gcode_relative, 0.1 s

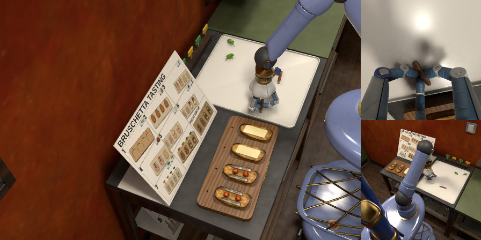R 462 55 5, 1 0 -100, -69 72 -1, 12, tips 0 -15 131, 13 7 131, -12 5 130. Base. Camera 186 1116 1309, 31 -54 -78, -90 -43 -7

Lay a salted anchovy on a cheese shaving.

G91 G1 X0.0 Y0.0 Z5.1 A0.0 B0.0 C0.0 S0.0
M100 (thumb) 0.0 1.6 -0.4
